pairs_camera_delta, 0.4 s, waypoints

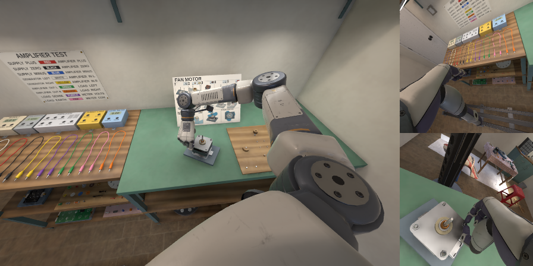R -36 64 671, 10 66 75, -14 75 -64, 0, tips 16 35 107, 19 56 108, 7 45 64, -10 43 57, -22 41 52. L -518 192 133, 0 69 73, 59 59 -55, 96, tips 15 12 123, 21 -106 124, 4 -106 125, -13 -107 122, -28 -104 102. Base. Camera 614, 0 -69 -73

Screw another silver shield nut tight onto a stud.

R: position x=+2 y=+0 z=-1 rotation rx=-2.6 ry=-18.5 rz=-21.4 grip=+6 thumb thumb_x=+0 thumb_y=-3 thumb_z=+0 index index_x=+0 index_y=+4 index_z=+0 middle middle_x=+0 middle_y=+0 middle_z=+1 ring ring_x=+0 ring_y=+0 ring_z=+0 little little_x=+0 little_y=+0 little_z=+0 | L: position x=+0 y=+0 z=+0 | base forward=+0 left=+0 turn_left=+0.0
